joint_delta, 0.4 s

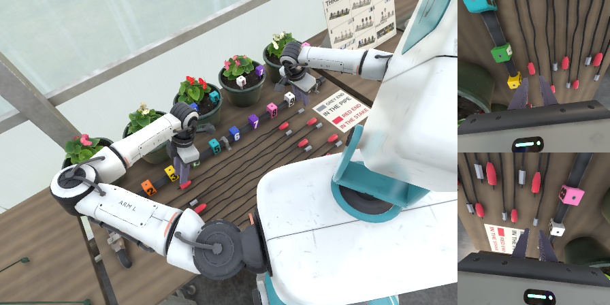R joints 93 7 -104 56 -98 88 -67, 611 -134 79, 14 -30 -94, 90 44 -1, 26. L joints 102 61 -111 113 -94 97 -17, 381 370 80, -14 31 -94, -92 -39 1, 30. Torso joints 382. Base. Camera -63 194 813, 56 0 -83, -17 -98 -12

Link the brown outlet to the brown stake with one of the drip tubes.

R492490497482495492506500 L491506496493493494515500 B500500500
